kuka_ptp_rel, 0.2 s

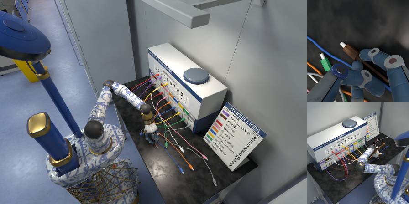R joints -59 77 -90 131 -112 -54 27, 395 -155 857, -2 -50 -87, 5 86 -50, 20, tips 0 29 103, 11 5 147, -11 6 147. Torso joints 482. Base. Camera 114 -739 1892, 31 64 -70, 88 -47 -3

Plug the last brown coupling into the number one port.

PTP_REL {A1 0.01, A2 0.01, A3 -0.01, A4 -0.05, A5 -0.04, A6 -0.03, A7 0.04}
GRIP(23.0)
SET_index({index_x -4.4, index_y -2.1, index_z -1.7})
SET_middle({middle_x 4.1, middle_y -1.6, middle_z -1.7})
